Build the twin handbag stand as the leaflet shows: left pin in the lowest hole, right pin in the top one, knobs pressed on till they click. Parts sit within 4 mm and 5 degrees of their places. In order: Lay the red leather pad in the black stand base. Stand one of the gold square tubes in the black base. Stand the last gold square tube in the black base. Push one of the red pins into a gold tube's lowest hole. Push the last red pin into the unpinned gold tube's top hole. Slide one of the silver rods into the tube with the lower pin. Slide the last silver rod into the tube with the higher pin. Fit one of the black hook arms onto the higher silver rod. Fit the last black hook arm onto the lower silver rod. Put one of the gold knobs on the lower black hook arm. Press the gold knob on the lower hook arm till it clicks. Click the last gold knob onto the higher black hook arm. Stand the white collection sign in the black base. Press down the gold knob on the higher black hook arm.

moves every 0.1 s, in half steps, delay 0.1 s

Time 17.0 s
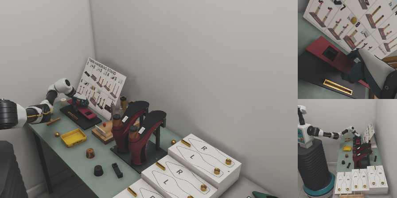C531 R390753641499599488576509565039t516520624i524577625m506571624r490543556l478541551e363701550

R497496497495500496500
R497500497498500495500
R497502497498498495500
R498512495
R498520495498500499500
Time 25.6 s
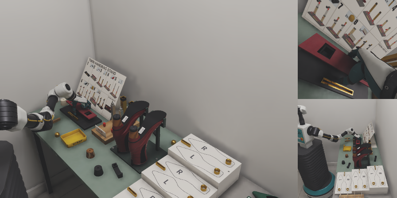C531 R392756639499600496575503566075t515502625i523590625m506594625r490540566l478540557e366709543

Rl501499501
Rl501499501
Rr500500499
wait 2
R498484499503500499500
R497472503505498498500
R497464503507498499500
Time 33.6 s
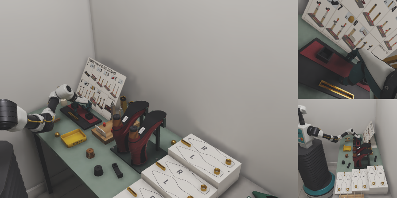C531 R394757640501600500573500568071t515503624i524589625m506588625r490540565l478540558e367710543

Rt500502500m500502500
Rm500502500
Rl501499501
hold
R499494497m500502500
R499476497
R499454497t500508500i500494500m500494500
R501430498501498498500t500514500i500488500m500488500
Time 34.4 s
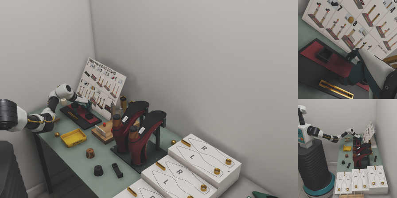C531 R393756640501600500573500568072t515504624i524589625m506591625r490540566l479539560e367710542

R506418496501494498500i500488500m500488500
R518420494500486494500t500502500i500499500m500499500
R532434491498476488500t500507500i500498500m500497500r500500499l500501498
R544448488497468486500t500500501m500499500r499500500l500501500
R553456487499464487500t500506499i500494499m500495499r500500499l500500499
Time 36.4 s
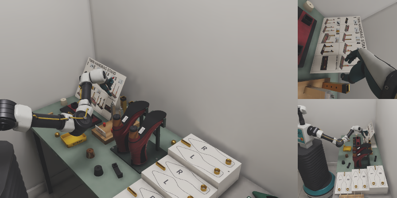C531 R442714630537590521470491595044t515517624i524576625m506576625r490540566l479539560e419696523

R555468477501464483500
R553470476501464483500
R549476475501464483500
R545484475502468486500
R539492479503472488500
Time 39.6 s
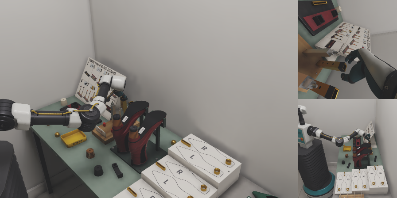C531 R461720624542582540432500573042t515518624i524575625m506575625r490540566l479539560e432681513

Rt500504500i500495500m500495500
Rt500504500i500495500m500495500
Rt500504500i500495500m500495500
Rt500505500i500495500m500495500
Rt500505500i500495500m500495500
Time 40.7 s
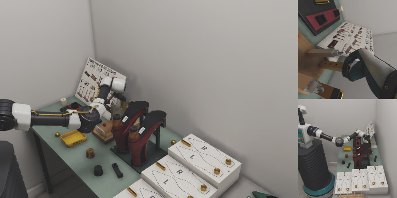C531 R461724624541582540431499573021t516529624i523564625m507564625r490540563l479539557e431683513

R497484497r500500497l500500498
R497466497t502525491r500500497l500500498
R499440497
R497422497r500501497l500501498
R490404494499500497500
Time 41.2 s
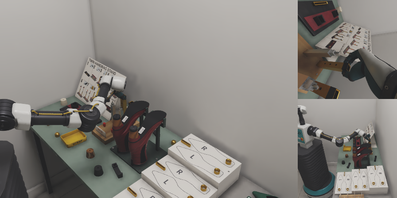C531 R461719624541582540431499573021t516528624i525564625m506564625r490540559l479540554e432681513

R479394493496500494500
R462392497493500491500r499501499l500501498
R445398501493498491500
R425418510494498493500
R408442518496500498500r500501499
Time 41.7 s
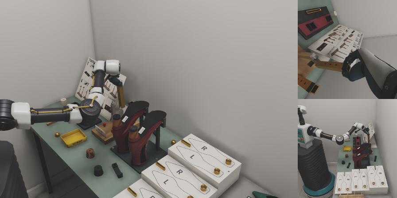C531 R455696624545581537431506572021t516529624i525564625m506564625r490542557l478542551e432675516

R395468530499500502500
R388484536
R388498541501498503500
R387506542503500503500
R389512543
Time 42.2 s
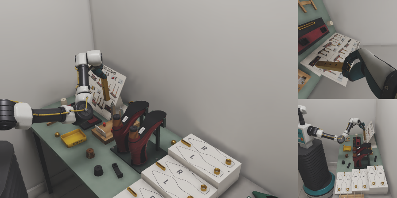C531 R431689631545582536430506572021t516529624i525564625m506564625r490542556l478542551e418687531

R389514543504500502500
R389518545
R391520544504500502500
R392522542
R390522541504500502500
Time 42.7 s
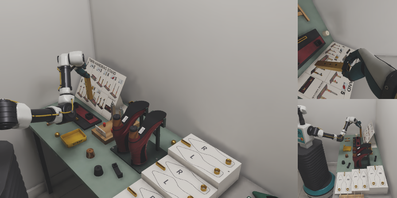C531 R406693642543582538430504572021t516529624i525564625m506564625r490542556l478542551e393697544

R395524539
R405528537504500502500
R426532528
R452536517
R475534507502500501500
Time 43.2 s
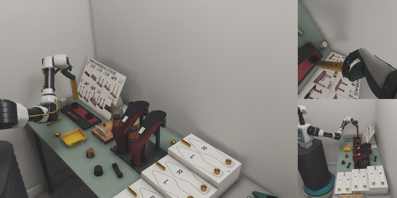C531 R380702653542582539431501572021t516529624i525564625m506564625r490542556l478542551e371700550

R490528503
R496516498
R499508497
R497502497
hold
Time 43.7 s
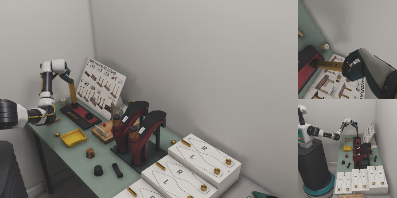C531 R377709654542582540431500572021t516529624i525564625m506564625r490542556l478542551e369702548

hold
hold
R500494496
hold
hold
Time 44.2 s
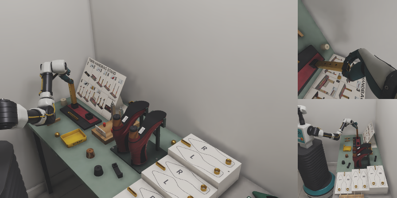C531 R377710654542582540431500572021t516529624i525564625m506564625r490542556l478542551e369703548

hold
R500498496501500503500
R500504494
R500512494
R500516496
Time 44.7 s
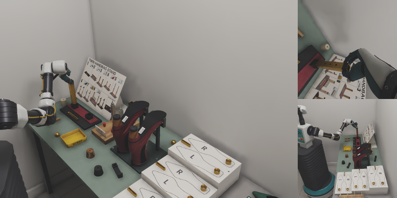C531 R377710654541582540431499572021t516529624i525564625m506564625r490542556l478542551e370703547

R497524497
R497530497
R497528497
R499522497
R499510497
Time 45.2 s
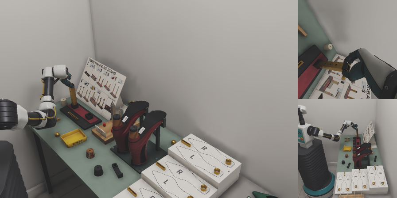C531 R377717654540582540431499572021t516529624i525564625m506564625r490542556l478542551e370706545

hold
Rt503525491i497486495
hold
hold
hold
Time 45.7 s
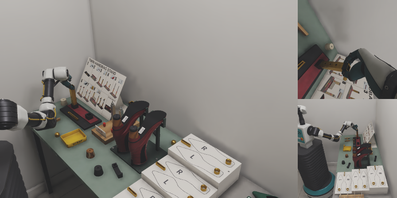C531 R377720654540582540431499572021t516528624i524564625m506564625r490542556l478542551e370707545

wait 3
R499494497t501513497i499493498m500494498
R499496497t499500500i500499500m500499500
Rt500498500i500502500m500502500
Rt500497500i500504500m500504500
Rt500493500i500509500m500509500r500499502l500499501
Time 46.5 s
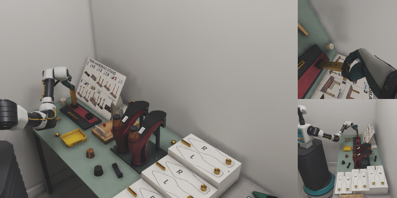C531 R377720654541582540431499572025t516526625i524566626m506565625r490542556l478542551e370707545

Rt499493500m500508500r500497503l501497503
Rt499496500m500505500r500499506l500499504
Rr500499504l500499503
Rr500500503l500501504
Rr500500502
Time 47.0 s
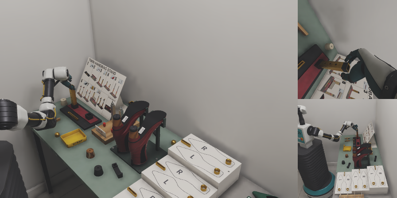C531 R377720654541582540431499572039t515520625i524574626m506574625r490540562l478540555e370707545

Rr500500502
Rr500500502l500500501
Rr500500502
Rr500500502l500499501
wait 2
R499476497l501500501
R499454497t500498500i500502500m500503500
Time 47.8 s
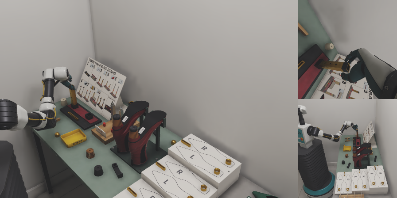C531 R377720654541582540431499572039t515520625i524574626m506574625r490540566l478539559e370707545

R503434497
R512434492499500502500m500502500
R531444487497500503500
R552462478
R577474471494500504500
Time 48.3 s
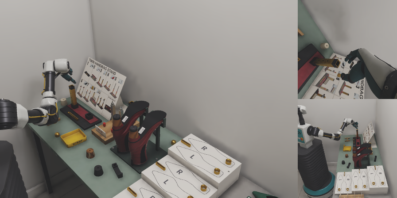C531 R381707652540583539431499572043t515518625i524576626m506576625r490540566l479540559e372702548

R594482467493500506500
R606484463491500507500
R607490460491500505500
R607490460491500505500
R608492458493500506500
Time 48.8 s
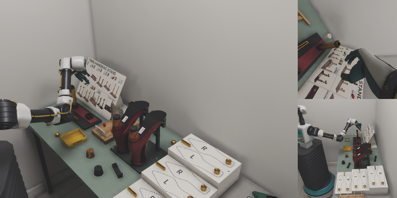C531 R405704645536587534431501572043t515518625i524576626m506576625r490540566l479540559e392698544

R606492457493500506500
R608494453493500506500
R604492452493500506500
R605494450493500506500
R601494449494502504500
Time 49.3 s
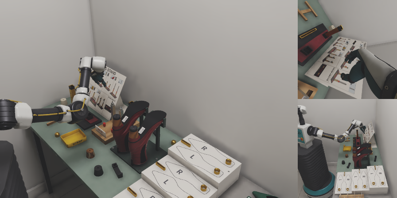C531 R429703635532590529430502572043t515518625i524576626m506576625r490540566l479540559e412689535

R602494447496502505500
R602496442496502505500
R599498439496502505500
R596502435496502505500
R592506434498502506500
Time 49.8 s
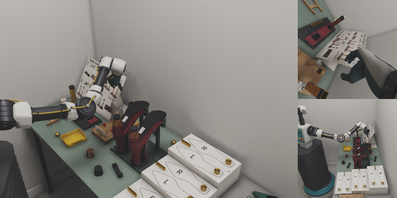C531 R457704622528593524431502573043t515518625i524576626m506576625r490540566l479540559e424679527

R581512440498502504500
R567518447498502504500
R543526464
R521532476
R505530487
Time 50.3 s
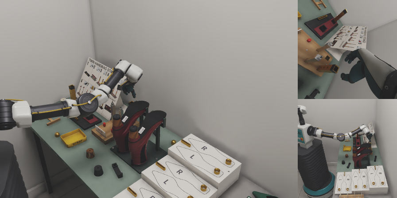C531 R474708611525594523432500573043t515518625i524576626m506576625r490540566l479540559e428672525

R499520491
R496512494
R495508496
hold
hold
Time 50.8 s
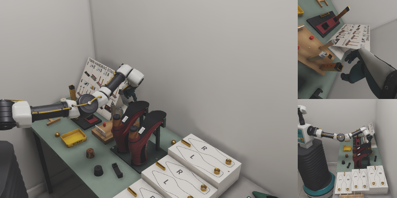C531 R476714610525594523432500573043t515518625i524576626m506576625r490540566l479540559e428673525

hold
hold
hold
R494496493
hold
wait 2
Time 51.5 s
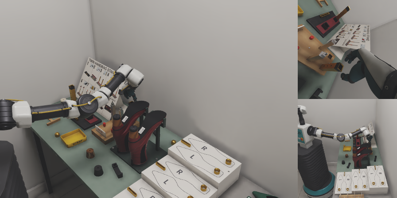C531 R476714610525594523432500573043t515518625i524576626m506576625r490540566l479540559e428673525

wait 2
R492516493502500501500
R489534491t500506500i500494500m500495500
R490542492
R494534493t500506500i500493500m500495500
R493520495t500505500i500493500m500495500
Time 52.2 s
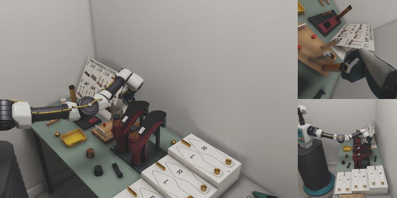C531 R475721609525594523432500573034t515523625i524571626m506572625r490540566l479540559e429675522

R493506495t500505500i500493500m500495500
Rt500505500i500493500m500495500
Rt500500499i500498500m500495500
Rt500500499m500495500
Rm500494500
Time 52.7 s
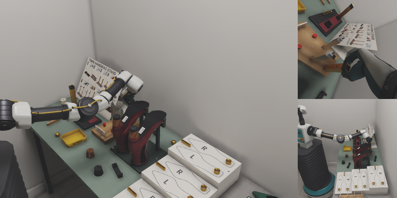C531 R475723609525594523432499573024t515525625i524564626m506565626r490540566l479540559e428676522

Rt501512498i499492498m500497498r500500499l500500499
Rt502522494i498488496m499494496r500500497l500500498
Rt502529491i498485495m499490495l500500497
Rr500500497
Rr500500497l501501498
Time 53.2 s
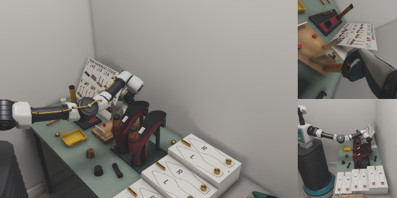C531 R475723609524594523432499573021t515528624i524563626m506563625r490540563l479540557e428676523

Rt503526491i497485495m500489495r500500497l501501498
Rr500500497l501501498
R495496491
R493496491t504526491r500501497l500500498
hold
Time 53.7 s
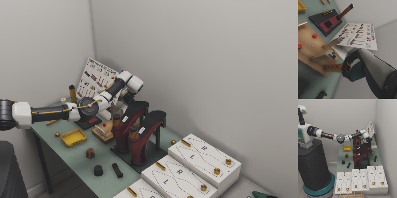C531 R475723609525594523432499573020t514528624i524563626m507563625r490540559l479541554e429676522

Rl500500498
hold
R495496496r500501499l500501499
R495486496
R495466496
R495442496r499501499l500500499
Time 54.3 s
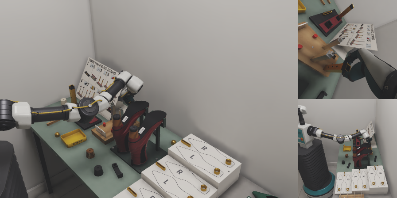C531 R475723609524594523432499573021t515528624i524563626m507563625r490541557l478541552e429676521

R494420493
R484408498503500499500
R468406509503500497500
R447410524504500495500
R429416536504498495500
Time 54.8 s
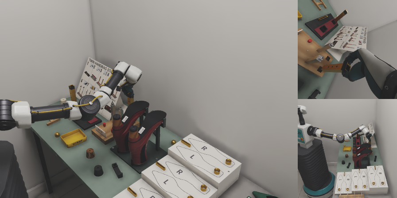C531 R473708610525594524432499573021t515528624i524563626m507563625r490542556l478542551e432671519

R412424542504498495500
R401436541505498498500
R392452538
R388468532
R382484525501500503500
